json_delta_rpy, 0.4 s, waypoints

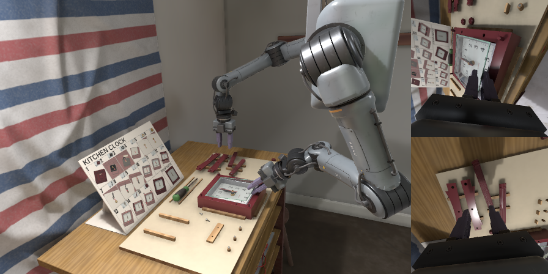R 503 -273 116, 0 0 -100, -100 2 0, 42. L 284 2 82, 75 -2 -67, -67 0 -75, 13. Base. Camera -9 960 697, 41 -83 -37, -90 -42 -6

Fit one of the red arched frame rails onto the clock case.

{"right": {"position": {"x": -0.1, "y": -0.1, "z": 0.0}}, "left": {"position": {"x": -19.5, "y": -0.5, "z": 18.3}, "rotation": {"roll": 0.0, "pitch": 0.3, "yaw": 0.0}}}
